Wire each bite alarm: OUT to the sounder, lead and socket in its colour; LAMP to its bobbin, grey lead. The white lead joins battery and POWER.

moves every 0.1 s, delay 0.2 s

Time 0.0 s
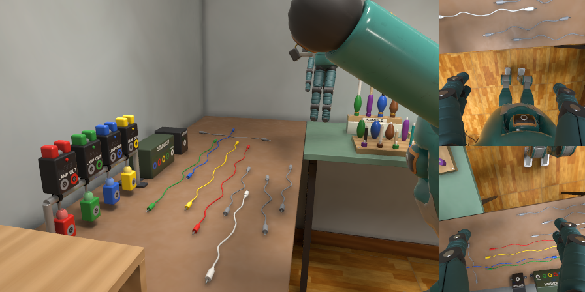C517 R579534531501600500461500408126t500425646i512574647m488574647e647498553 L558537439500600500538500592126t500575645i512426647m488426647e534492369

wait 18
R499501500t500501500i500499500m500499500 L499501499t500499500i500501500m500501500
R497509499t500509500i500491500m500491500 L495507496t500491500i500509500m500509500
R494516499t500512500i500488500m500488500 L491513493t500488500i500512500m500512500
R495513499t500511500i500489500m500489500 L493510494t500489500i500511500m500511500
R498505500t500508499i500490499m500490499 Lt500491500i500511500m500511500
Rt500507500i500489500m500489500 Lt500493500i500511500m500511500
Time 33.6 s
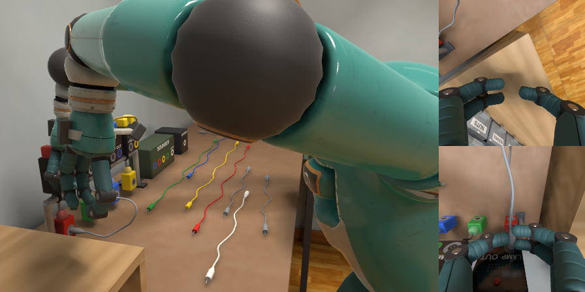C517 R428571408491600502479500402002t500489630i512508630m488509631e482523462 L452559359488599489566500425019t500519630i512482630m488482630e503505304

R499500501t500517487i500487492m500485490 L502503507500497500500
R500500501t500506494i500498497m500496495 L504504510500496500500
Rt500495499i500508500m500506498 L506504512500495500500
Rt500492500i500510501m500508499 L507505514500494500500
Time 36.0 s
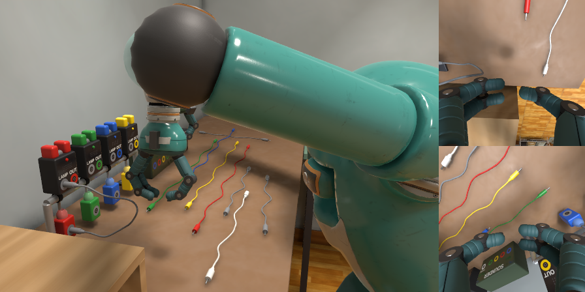C517 R473567475492599510418500443018t500482630i512517630m488517630e519517531 L473573397496598483597500474019t500519630i512482630m488482630e490504334

R528503546500514499500 L510507519500492499500
R527503547500515499500 L509507518500492499500
R527503547501515500500 L509506518500492500500
R527503546501515500500 L510506518500492500500
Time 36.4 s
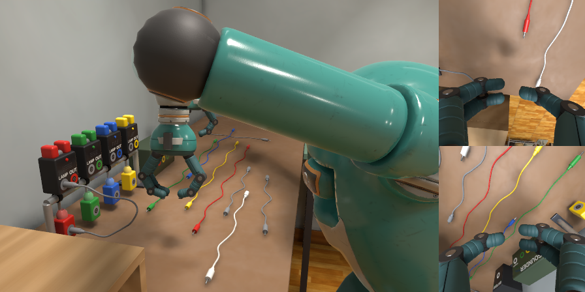C517 R485568495495599513407500462018t500482630i512517630m488517630e542512540 L477575405498598482599500485019t500519630i512482630m488482630e489504342

R528503547501515500500e552492499 L510506518500492500500
R528503547501515500500 L510506518500492500500
R525502543501513500500 L509506517500493500500
R516501527501508500500 L505503510500496500500
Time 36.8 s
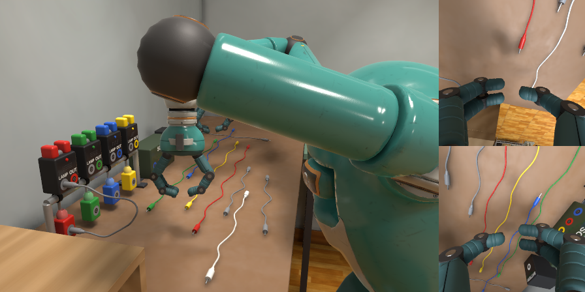C517 R498569515498599515401500484018t500482630i512517630m488517630e565507541 L481578413500598482600500497019t500519630i512482630m488482630e488506350

L501501503
hold
R499500499
L500500500 B499500499
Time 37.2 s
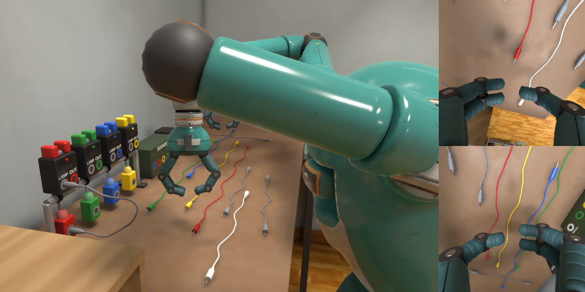C517 R505570527499599516400500497018t500482630i512517630m488517630e577505539 L484580417501598481600500504019t500519630i512482630m488482630e488507354

B497500490
B493502474
B488503456
B484504444
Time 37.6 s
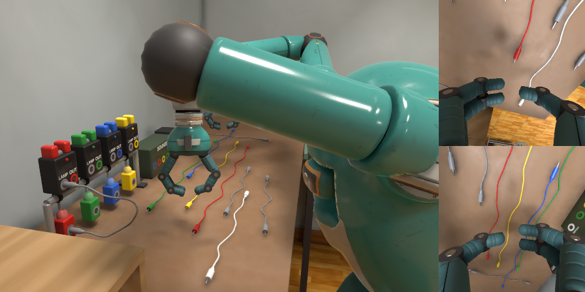C517 R506570528500599516400500497018t500482630i512517630m488517630e578505539 L484580418501598482600500502019t500519630i512482630m488482630e488507355

B482505437
B483505437
B485504444
B488503457
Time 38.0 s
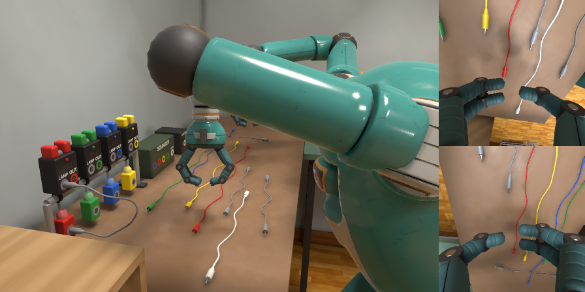C517 R532570537502599516401500513018t500482630i512517630m488517630e605505537 L494580432498598482599500487019t500519630i512482630m488482630e487507369

B493502474
hold
hold
hold
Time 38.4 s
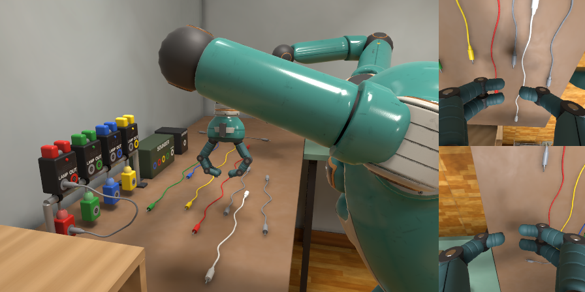C517 R556570542504599515403500526018t500482630i512517630m488517630e628505533 L503579443495598482597500474019t500519630i512482630m488482630e489507382

hold
hold
hold
hold
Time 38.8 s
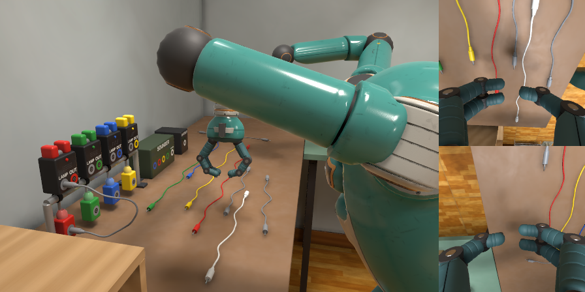C517 R555570542504599515403500526018t500482630i512517630m488517630e627505533 L503580443495598482597500474019t500519630i512482630m488482630e488507382

R486510492 L500506500
R472520483 L501512500
R464526478 L501516500
R462528477 L501515500
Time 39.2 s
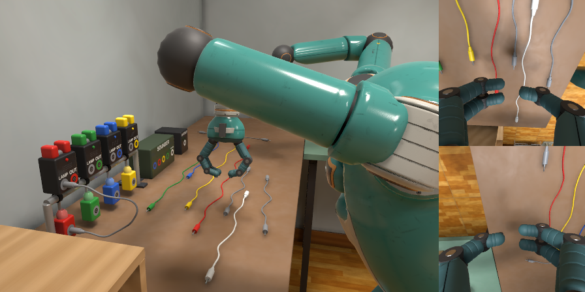C517 R553571541504599515403500526018t500482630i512517630m488517630e625505534 L503580443495598482597500474019t500519630i512482630m488482630e488507382

R462528477 L501514500
R463527478 L501513500
R468523481 L501512499
R475518484 L501510499
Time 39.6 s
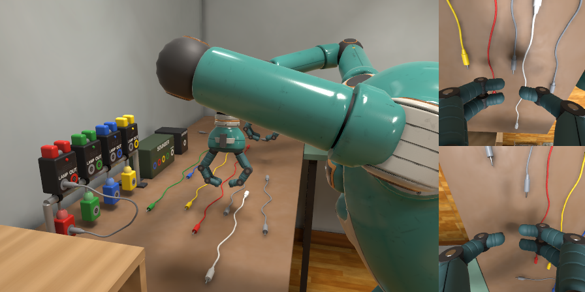C517 R537583531505599516403500526018t500482630i512517630m488517630e605511542 L503587443495598482597500474019t500519630i512482630m488482630e488511383

R486510491
R495504497 L500502500
hold
hold
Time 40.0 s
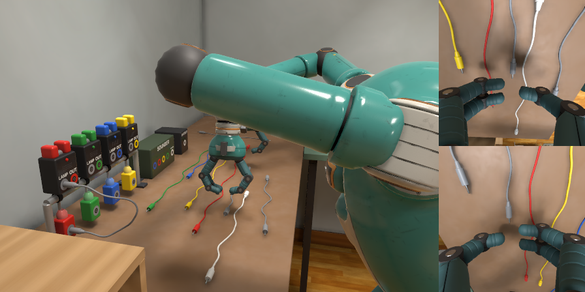C517 R526591525504599516403500526018t500482630i512517630m488517630e591517545 L504591443495598482597500474019t500519630i512482630m488482630e487513383

R501510494499501500500 L503509509499501500500
R501521488 L506519517
R501526488 L506524520
R500524490500501500500 L504522517500501500500
